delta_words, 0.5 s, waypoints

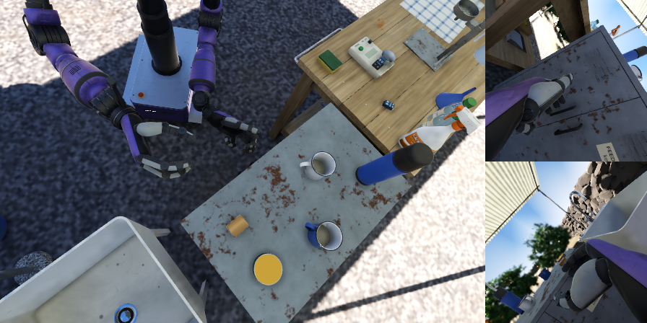R -90 767 268, 100 1 -9, -9 -2 -100, 66, tips 27 36 217, 37 128 219, 7 128 219, -22 129 213, -48 132 191. L 113 1094 387, 14 -9 -99, -96 -26 -12, 0, tips 112 -168 139, 40 -140 183, 8 -147 194, -23 -137 185, -41 -65 95. Camera 1710, 12 95 29, 99 -13 0

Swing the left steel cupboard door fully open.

R right 34 down 24 near 12 tipaway 1 cw 1 open 1t500500500r500500500l500500500 L right 11 down 40 near 8 tipaway 8 ccw 9 tipright 13i500500500m500500500r501500501l500500500
